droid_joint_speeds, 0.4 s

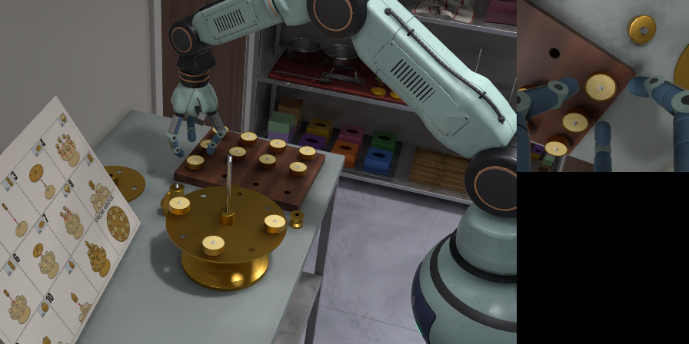R joints 32 45 71 5 58 -18, 508 -327 83, -1 1 -100, 96 -28 -1, 55, tips 0 -35 147, 31 18 147, -31 18 146. Torso joints 279. Base. Camera 394 942 901, -2 -82 -57, -100 -2 6

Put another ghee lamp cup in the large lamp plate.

[0.01, 0.05, 0.03, 0.01, -0.09, 0.00, 0.61, 0.000, 0.000, 0.000, 0.000, 0.000, 0.000, 0.000, 0.000, 0.000, 0.000, 0.000, 0.000, 0.000]
